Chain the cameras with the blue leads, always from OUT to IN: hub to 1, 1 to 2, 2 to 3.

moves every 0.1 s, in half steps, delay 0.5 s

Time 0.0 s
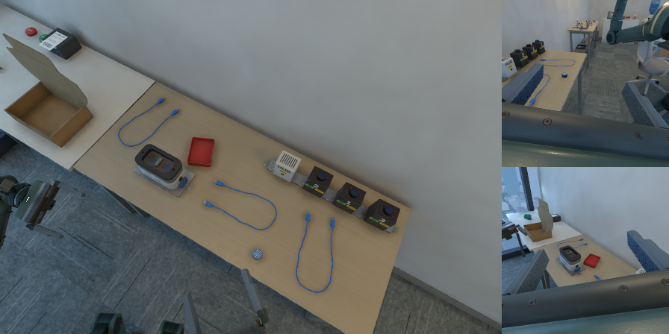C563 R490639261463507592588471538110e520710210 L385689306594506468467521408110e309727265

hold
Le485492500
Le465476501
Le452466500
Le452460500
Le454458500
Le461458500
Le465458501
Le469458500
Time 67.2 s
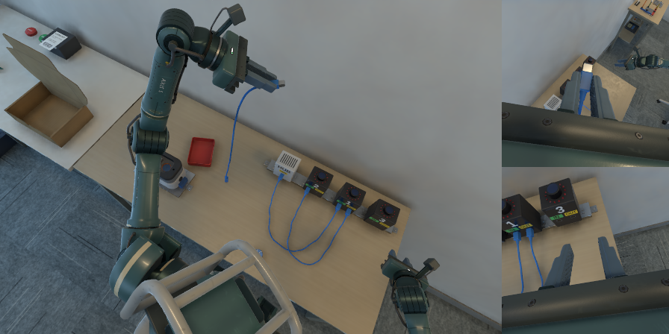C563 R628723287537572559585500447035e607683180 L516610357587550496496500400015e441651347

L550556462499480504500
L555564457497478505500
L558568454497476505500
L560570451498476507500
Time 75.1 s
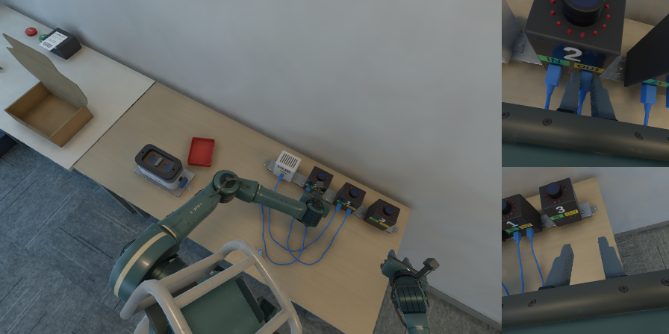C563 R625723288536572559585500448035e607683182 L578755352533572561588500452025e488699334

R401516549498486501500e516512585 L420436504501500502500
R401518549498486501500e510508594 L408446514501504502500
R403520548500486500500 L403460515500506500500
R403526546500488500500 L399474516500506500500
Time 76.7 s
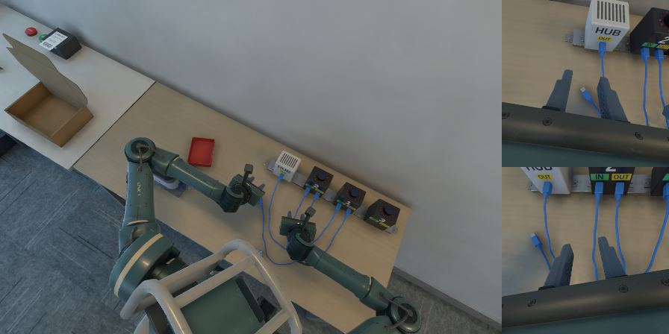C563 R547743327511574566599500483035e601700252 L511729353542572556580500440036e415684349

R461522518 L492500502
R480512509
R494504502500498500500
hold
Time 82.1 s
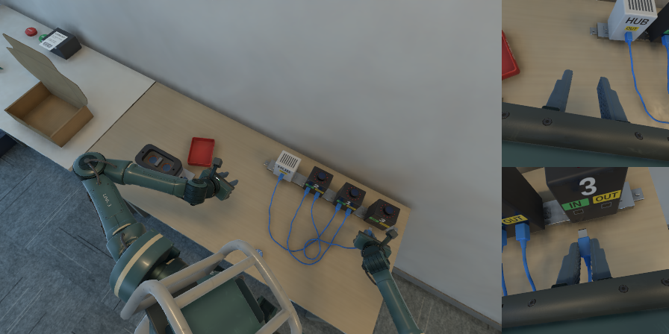C563 R623757313532575558588500452014e613695210 L493728355545571554577500436036e394684338

R509506520
R510504522
R511504520
R511500518
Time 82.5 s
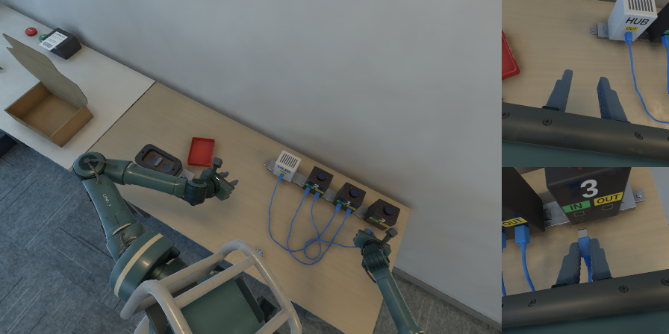C563 R623757314532575558588500452014e613695211 L493728355545571554577500436036e394684338

R510498516
R507498517
hold
R503502505
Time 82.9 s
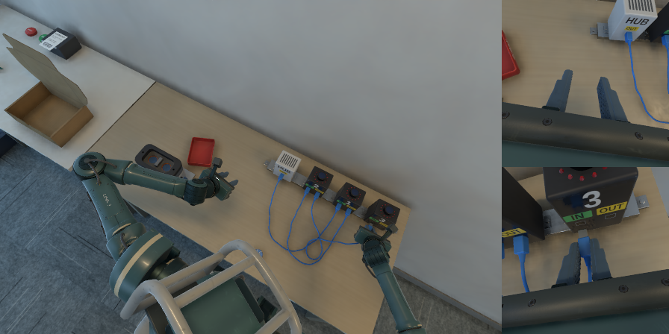C563 R625758318532575558587500451014e613696215 L493728355545571554577500436036e394684338

hold
hold
R510502514
R514502523
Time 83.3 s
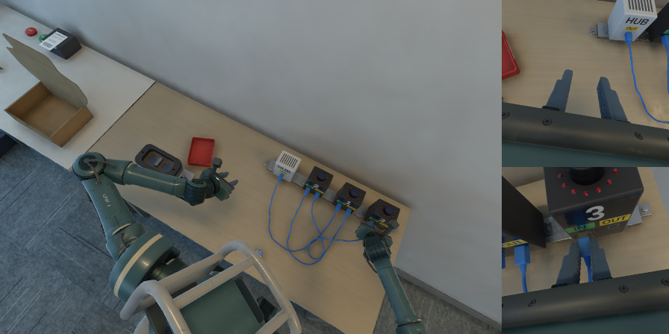C563 R627758321533575558587500451014e613696217 L493728355545571554577500436036e394684338

R516502529
R516502529
R518502530
R517502526
R510500516e500496508
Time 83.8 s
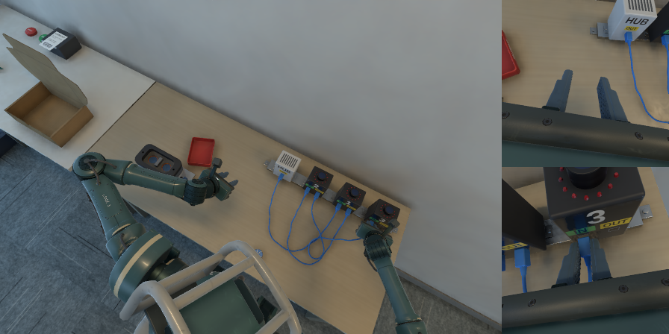C563 R628758322532575558587500451015e613697219 L493728355545571554577500436036e394684338

R503500503
R500500500
R499500498
R498500499
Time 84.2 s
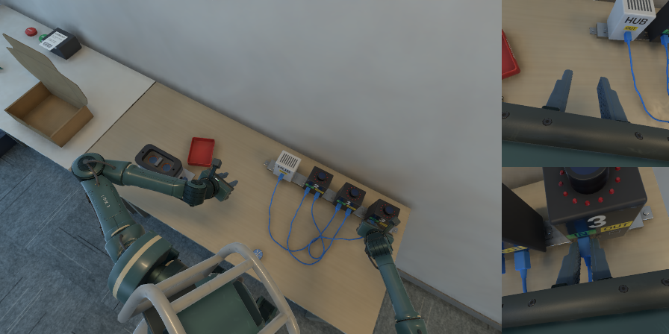C563 R628758322532576556587500451014e612696220 L492727354546571554577500436036e394684338

hold
hold
R498500499500500500510
R499500496500500500508
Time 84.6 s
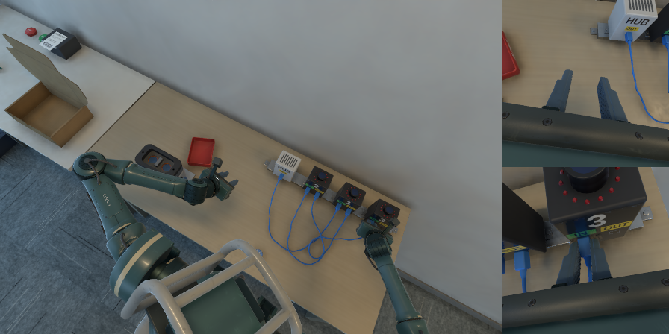C563 R628758322532575558587500451014e613696219 L493728355545571554577500436036e394683338

R499500498
hold
R497494495500500500509
R491480482
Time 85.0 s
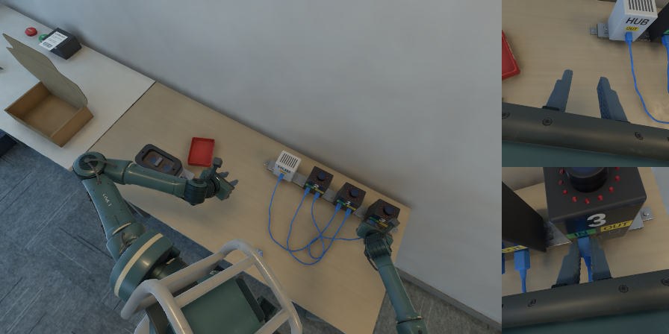C563 R628758322532575558587500451021e613696218 L493728355545571554577500436036e394683338

R486460471
R481446466
R480434464500500500504
R480426464
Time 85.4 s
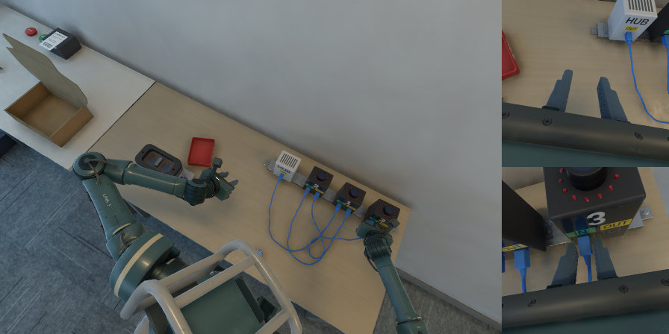C563 R627758321532575558587500451024e613696218 L493728355545571554577500436036e394683338

R481424466
R484430471
R488442478
R490456484
